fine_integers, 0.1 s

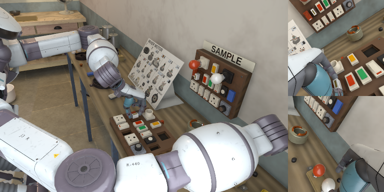R 869 -624 113, 0 1 -100, 87 50 1, 32, tips 21 21 153, 21 94 155, 9 54 93. L 647 -187 80, 0 0 -100, -100 -4 0, 14, tips 21 -34 153, 23 -82 155, 9 -55 79. Camera 314 -902 686, 39 74 -54, 90 -44 4
86907,-62374,11347,-15764,-27168,-149,3245,2096,2139,15327,2135,9448,15483,853,5401,9291,64687,-18739,7962,-22676,21695,-57,1424,2131,-3404,15322,2301,-8194,15482,896,-5542,7867

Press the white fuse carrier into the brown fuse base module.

86863,-62364,11405,-15767,-27174,-151,3240,2107,2113,15328,2122,9482,15479,847,5456,9245,64677,-18734,8119,-22664,21702,-63,1449,2130,-3299,15269,2300,-8305,15430,894,-5544,7857
